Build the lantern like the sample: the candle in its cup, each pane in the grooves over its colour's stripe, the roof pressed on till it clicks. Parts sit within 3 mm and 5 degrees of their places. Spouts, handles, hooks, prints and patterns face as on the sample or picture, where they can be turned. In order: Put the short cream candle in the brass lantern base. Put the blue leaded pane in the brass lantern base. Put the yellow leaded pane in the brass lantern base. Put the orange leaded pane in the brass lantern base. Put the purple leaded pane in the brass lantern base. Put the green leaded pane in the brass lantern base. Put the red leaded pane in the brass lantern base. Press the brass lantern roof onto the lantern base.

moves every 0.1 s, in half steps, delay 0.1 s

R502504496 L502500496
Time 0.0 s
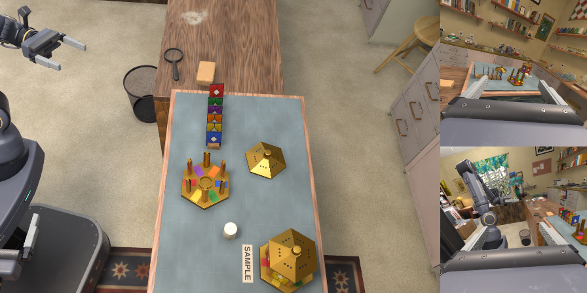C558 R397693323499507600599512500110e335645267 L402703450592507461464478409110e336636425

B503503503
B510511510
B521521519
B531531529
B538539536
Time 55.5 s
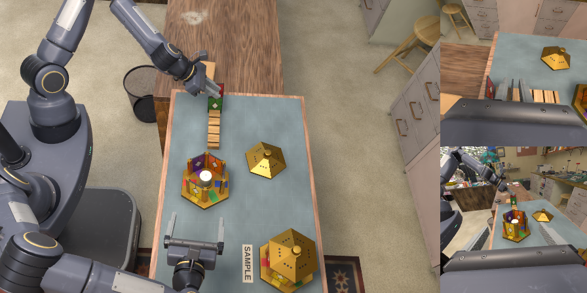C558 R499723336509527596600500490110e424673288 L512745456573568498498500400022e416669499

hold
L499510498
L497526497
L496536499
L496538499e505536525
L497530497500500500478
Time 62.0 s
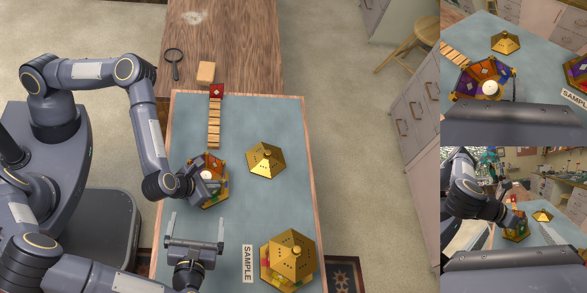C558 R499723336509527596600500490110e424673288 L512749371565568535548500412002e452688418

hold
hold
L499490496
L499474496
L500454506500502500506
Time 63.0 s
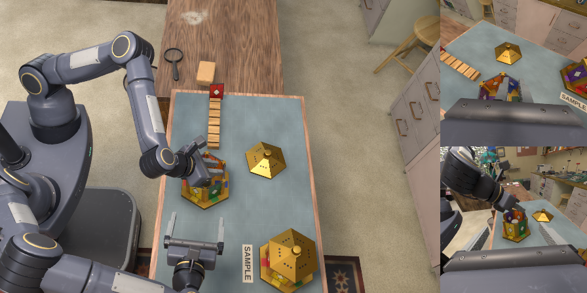C558 R499723336509527596600500490110e424673288 L512737382567568530542500409021e450678432

L499502611500514500500e472472638
L501502611502514501500e461472633
L500502609502512501500e450472623
L501502613500512500500e440474620
L500502611500512500500e432476613
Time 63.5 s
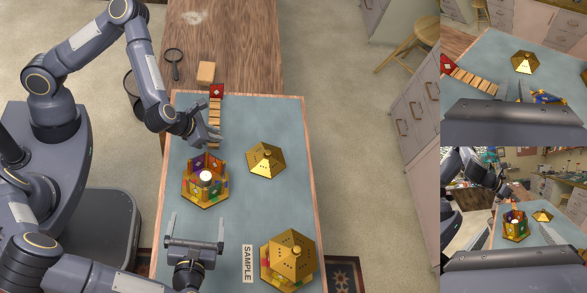C558 R499723336509527596600500490110e424673288 L513738411570568522531500405021e444670462

L501502613500514500500e425476607
L500502611500514500500e421478595
L501502613500512500500e415480585
L499502611500512500500e415484572
L500502609500514500500
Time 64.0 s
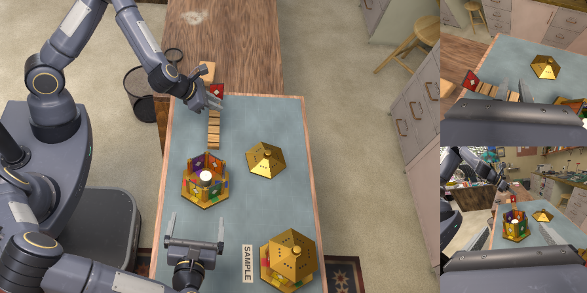C558 R499723336509527596600500490110e424673288 L513738441572568514519499402021e427664484

L501502607502514501500
L499502604502512501500
L499508585501510498500
L500522561
L499532529500504500500
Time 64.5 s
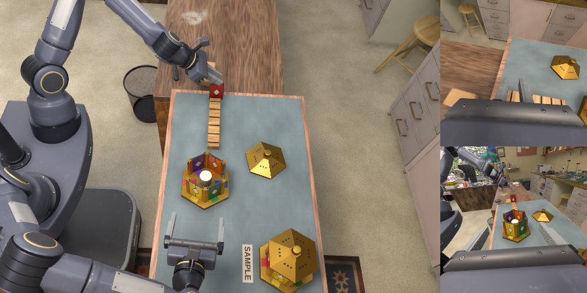C558 R499723336509527596600500490110e424673288 L513739468573568506508500400021e410661494

L499530510
L498520499
L497514495
L497510495
hold
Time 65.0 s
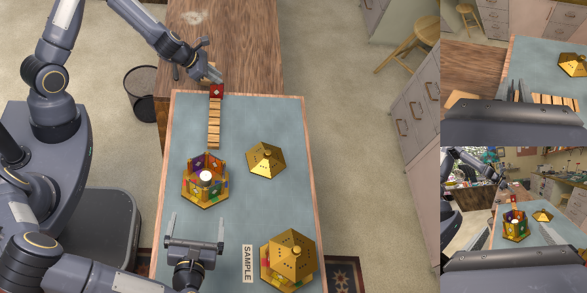C558 R499723336509527596600500490110e424673288 L514745472574568504506500400021e411664497

hold
hold
L497516497500496500500
L494532498500494500500
L494542498
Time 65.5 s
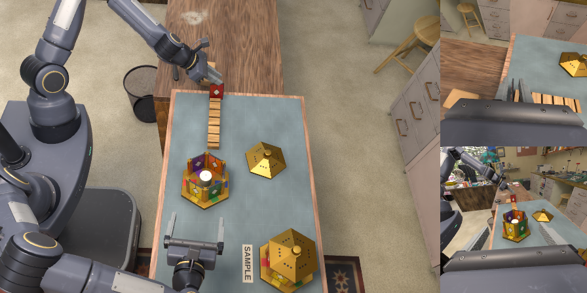C558 R499723336509527596600500490110e424673288 L513747472573568506508500400021e411665497

L496536499500498500478
L497524497
L499512498
hold
L499502498
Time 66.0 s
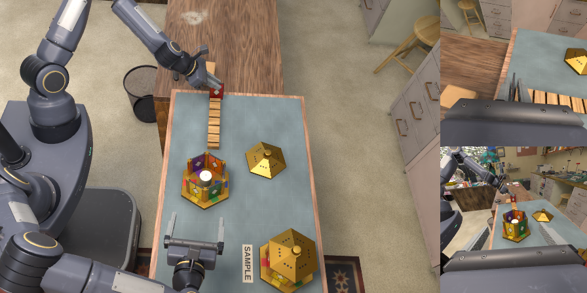C558 R499723336509527596600500490110e424673288 L513753472573568506509500400009e414670500

hold
hold
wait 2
L499484498e488498507
L497466497
L497444495500506500500
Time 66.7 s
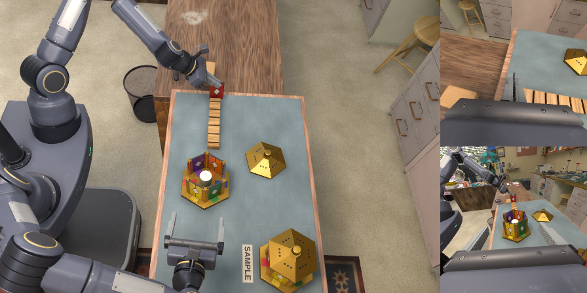C558 R499723336509527596600500490110e424673288 L513751472573568506509500400003e414670500

L498432493500514500500
L499430491500524500500
L497438489500530500500e457488510
L499440489501534498500e458528548
L496440486501538498500e461558572
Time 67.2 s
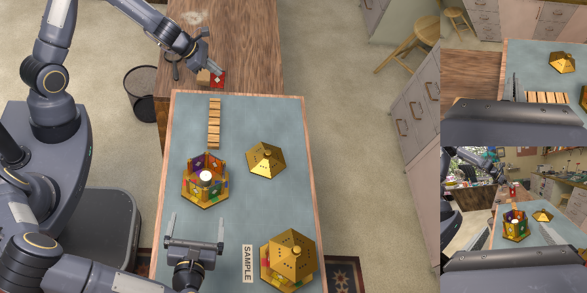C558 R499723336509527596600500490110e424673288 L513735471573568493491500400003e405659496

L492444477500540500500
L490448464500540500500
L487460446500540500500
L484470430500540500500
L480484414500540500500
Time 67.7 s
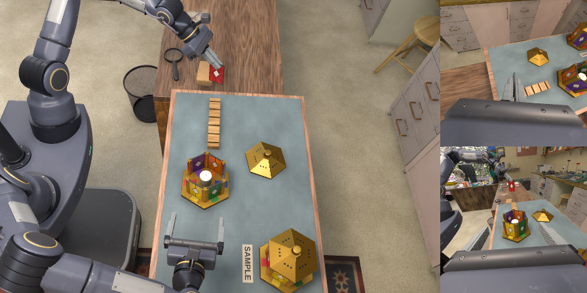C558 R499723336509527596600500490110e424673288 L511721463567568469458500409003e400671508

L476494401500542500500
L473500391501542498500
L473500391500540500500
L471498389500540500500
L473498391500540500500
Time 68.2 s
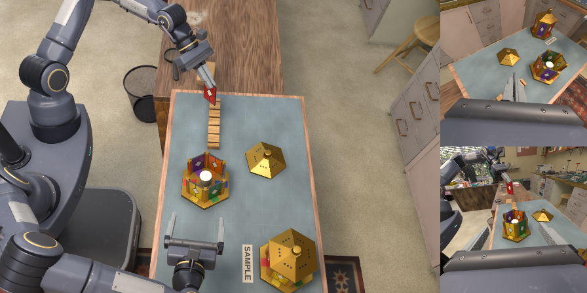C558 R499723336509527596600500490110e424673288 L505719438551568447428500430003e409679510

L472500395500538500500
L470500393500540500500
L472498395500540500500
L471498397500540500500
L471498397500538500500
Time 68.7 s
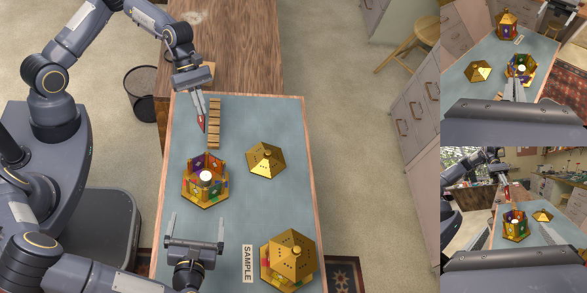C558 R499723336509527596600500490110e424673288 L498719411530568433409500460003e425687504

L471500397500538500500
L470500399500538500500
L470500401500538500500
L474506415500534500500
L481516433500526500500
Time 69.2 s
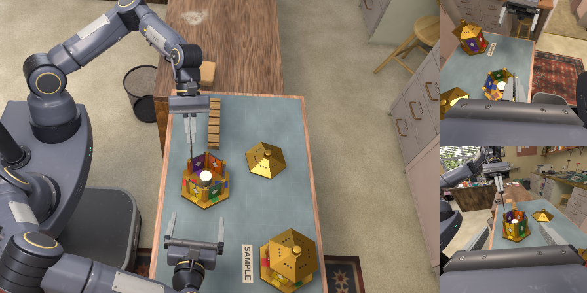C558 R499723336509527596600500490110e424673288 L491719386505568426400500493003e442693489

L488520463500514500500
L495520484
L499516498
L499512498
L499508498
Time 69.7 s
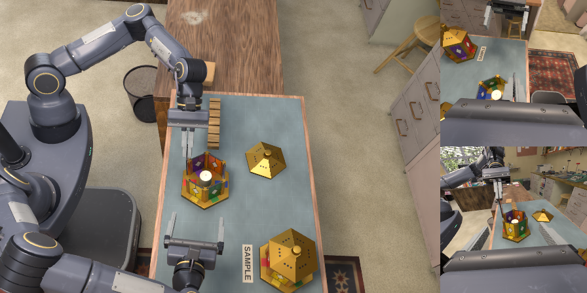C558 R499723336509527596600500490110e424673288 L489723379498567426400500502003e448697483

hold
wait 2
L498504499
L498506501
L498510501
L498510499501500498500
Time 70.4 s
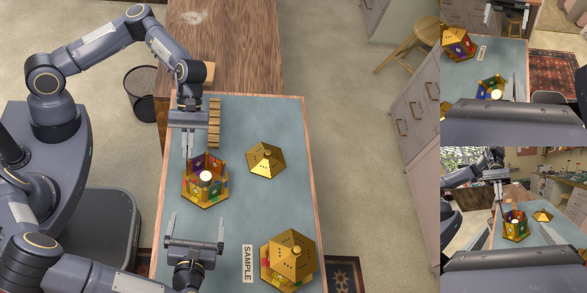C558 R499723336509527596600500490110e424673288 L489724379498568426400500502003e448698483

L499514498
L499520498
L499526498
L499532498
L499550498
